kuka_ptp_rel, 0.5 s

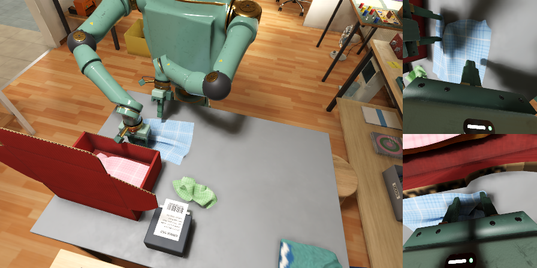R joints 86 9 -110 76 105 -79 85, 492 -27 13, 0 0 -100, 13 -99 0, 46. L joints 84 4 -113 119 83 -114 77, 343 -2 60, 43 6 -90, -90 -11 -43, 0. Torso joints 309. Base. Camera 920 361 784, -59 -17 -79, -35 93 6

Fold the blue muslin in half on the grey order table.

R: PTP_REL {A1 0.01, A2 0.08, A3 0.00, A4 0.09, A5 -0.03, A6 0.03, A7 0.00}
R: GRIP(46.2)
L: PTP_REL {A1 -3.85, A2 -6.40, A3 0.42, A4 -10.86, A5 -2.36, A6 2.76, A7 -4.40}
